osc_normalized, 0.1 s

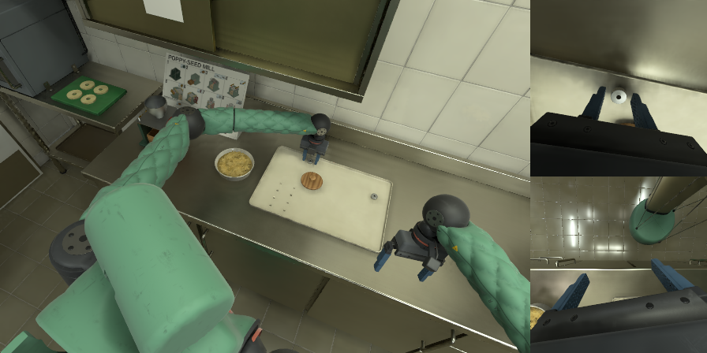R 470 -389 268, -29 0 -96, -36 92 11, 110. L 913 31 23, 0 0 -100, 13 -99 0, 45. Base. Camera 35 -197 999, 55 28 -79, 51 -86 5

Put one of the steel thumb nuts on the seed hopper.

[-0.002, 0.001, 0.001, 0.000, 0.000, 0.000, -1.00, -0.003, 0.000, -0.005, 0.003, 0.003, 0.000, 0.91, 0.000, 0.000, 0.000]
